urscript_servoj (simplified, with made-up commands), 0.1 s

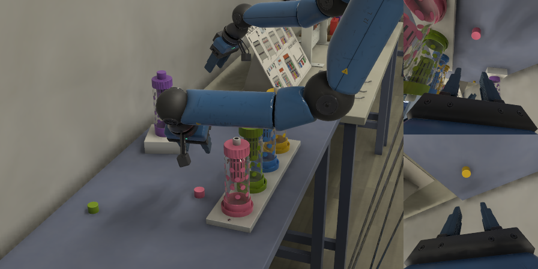R joints 18 34 46 0 -45 0, 716 -420 142, 54 -17 -82, 30 95 0, 44. L joints 8 14 74 41 -90 -92, 537 134 141, 8 -66 -75, 99 13 0, 44. Torso joints 812. Base. Camera 2 1284 793, 37 -82 -44, -92 -39 -4
right: servoj([0.3111, 0.5987, 0.7989, 0.0011, -0.7941, -0.0017])
right: rq_move(135)
left: servoj([0.1461, 0.2520, 1.2943, 0.7227, -1.5665, -1.5971])
left: rq_move(135)
set_torso([0.812])
set_base([0.000, 0.000, 0.0000])

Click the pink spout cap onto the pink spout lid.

right: servoj([0.3114, 0.5934, 0.8187, 0.0014, -0.8071, -0.0020])
left: servoj([0.1457, 0.2499, 1.3116, 0.7227, -1.5770, -1.5879])
set_torso([0.787])
